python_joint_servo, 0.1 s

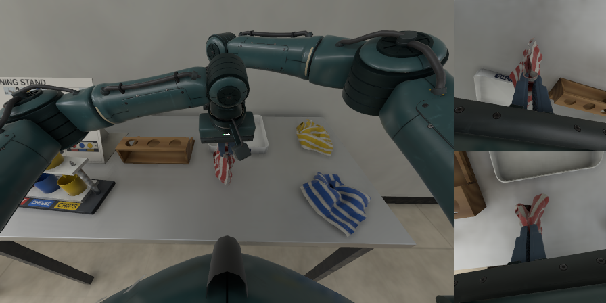R joints 105 1 -106 55 113 -88 -132, 543 9 175, -4 0 -100, 6 -100 0, 3. L joints 89 16 -79 105 76 -101 90, 436 2 177, 28 1 -96, -7 100 -1, 9. Torso joints 395. Base. Head 0 43. Camera 112 0 478, 73 0 -68, 0 -100 0
right.servo_j([1.832, 0.017, -1.844, 0.968, 1.971, -1.530, -2.303])
right.gripper.move(0.003)
left.servo_j([1.562, 0.273, -1.379, 1.826, 1.324, -1.758, 1.570])
left.gripper.move(0.009)
torso.move(0.395)
base.move(0.000, 0.000, 0.000)
head.move(-0.001, 0.750)

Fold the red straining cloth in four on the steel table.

right.servo_j([1.830, 0.018, -1.845, 0.969, 1.970, -1.527, -2.302])
right.gripper.move(0.006)
left.servo_j([1.561, 0.274, -1.383, 1.827, 1.324, -1.753, 1.571])
left.gripper.move(0.006)
torso.move(0.397)
